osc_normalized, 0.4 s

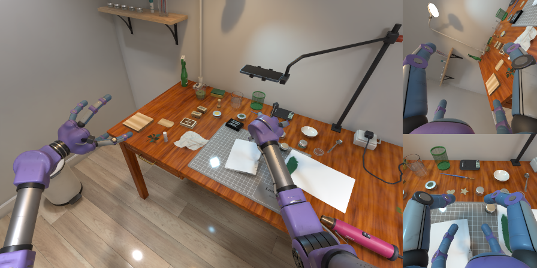R 743 -477 137, 57 -52 -64, -81 -21 -55, 97, tips 0 -59 179, 58 0 179, 0 58 179, -58 0 179. L 780 225 296, 80 -60 -7, -58 -73 -37, 195, tips 0 110 179, 110 0 179, 0 -110 179, -110 0 179. Camera 102 -16 785, 72 -15 -68, -20 -98 0

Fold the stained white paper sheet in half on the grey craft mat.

[-0.518, -0.144, 0.153, 0.000, 0.000, 0.000, -0.02, 0.000, 0.000, 0.000, 0.000, 0.000, 0.000, 0.000, 0.000, 0.000, 0.000, 0.000, 0.000, 0.000, 0.001, 0.000, 0.000, 0.000, 0.000, -1.00, 0.000, 0.000, 0.000, 0.000, 0.000, 0.000, 0.000, 0.000, 0.000, 0.000, 0.000, 0.000]
